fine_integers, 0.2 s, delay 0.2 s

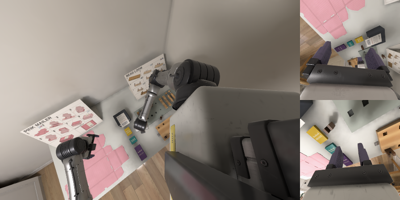R 230 -137 130, 0 0 -100, -95 -31 0, 41. L 497 4 328, 0 0 -100, 0 -100 0, 94. Base. Head -86 69. Camera 164 -56 975, 3 -36 -93, -100 -7 0
23017,-13705,13040,-25458,18399,50,4149,49748,408,32833,-31411,-5,-19,9400,0,0,0,-15017,11999

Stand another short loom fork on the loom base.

30299,-15788,9461,-28828,12510,56,4148,49737,428,32834,-31415,-6,-1,9400,4,2,0,-15017,11999
